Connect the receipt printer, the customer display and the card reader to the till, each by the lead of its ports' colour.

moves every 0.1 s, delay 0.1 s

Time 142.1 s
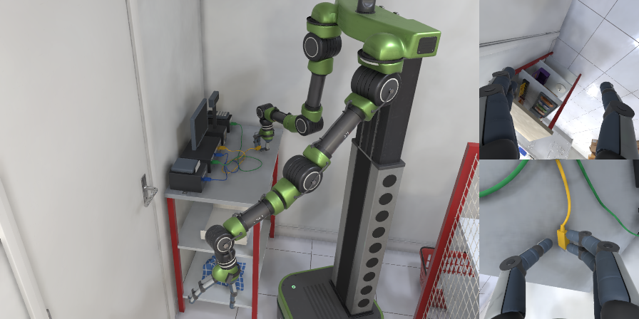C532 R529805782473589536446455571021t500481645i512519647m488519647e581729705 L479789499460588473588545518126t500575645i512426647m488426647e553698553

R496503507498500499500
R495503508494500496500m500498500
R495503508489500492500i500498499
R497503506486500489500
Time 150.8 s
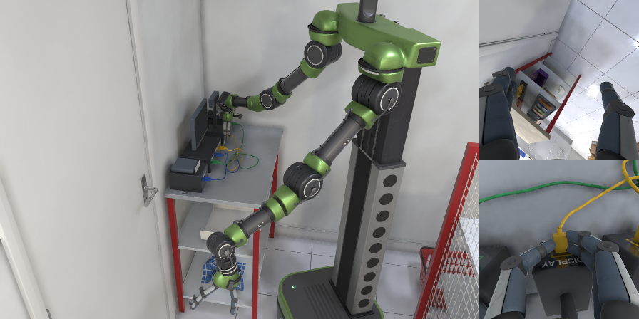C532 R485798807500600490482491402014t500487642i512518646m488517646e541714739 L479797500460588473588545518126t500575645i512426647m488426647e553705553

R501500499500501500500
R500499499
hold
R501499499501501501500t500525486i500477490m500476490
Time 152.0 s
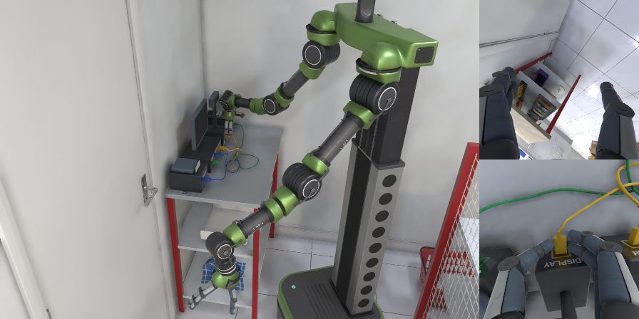C532 R488794806499600491481491402021t500483643i512521646m488521647e546719736 L479797500460588473588545518126t500575645i512426647m488426647e554706553

R523465494t500482502i500514500m500514500
R533463492t500475502i500521500m500521500
R547463490
R555466488t500488501
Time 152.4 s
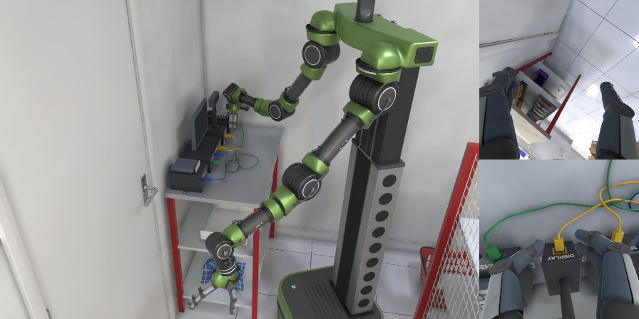C532 R497782804499600491481491402060t500461645i512538647m488538647e555725730 L478797500460588473588545518126t500575645i512426647m488426647e554706553

R555473488
R548481489
R535489492t500499500
R523495495
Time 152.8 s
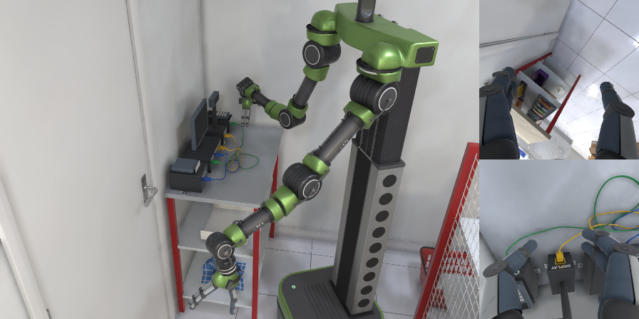C532 R514775801498600491481491402069t500457646i512543646m488542647e565731723 L479797500460588473588545518126t500575645i512426647m488426647e553706553

R513498498
R508499499
R504499500
hold
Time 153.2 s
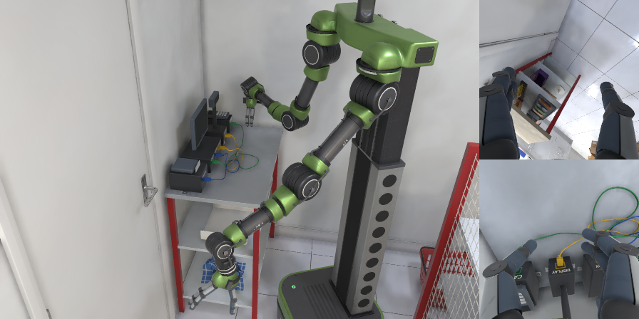C532 R517774800499600491481491402069t500456646i512543646m488542647e567732721 L479797500460588473588545518126t500575645i512426647m488426647e553706553

hold
hold
hold
hold
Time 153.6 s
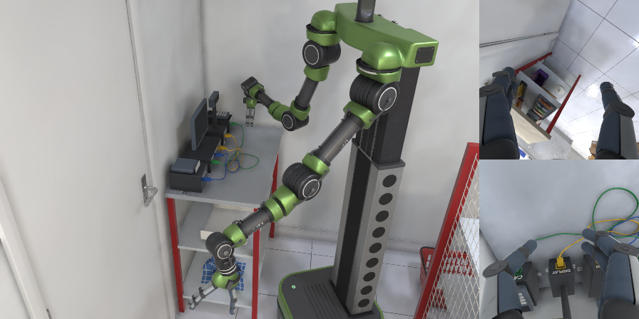C532 R517774800499600491481491402069t500456646i512543646m488542647e567732721 L479797500460588473588545518126t500575645i512426647m488426647e553706553

hold
hold
hold
hold
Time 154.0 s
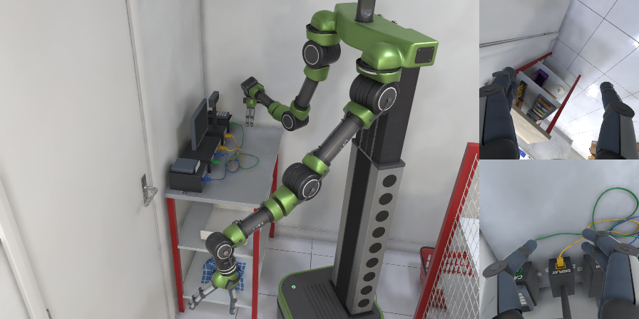C532 R517774800499600491481491402069t500456646i512543646m488542647e567732721 L479797500460588473588545518126t500575645i512426647m488426647e553706553

done
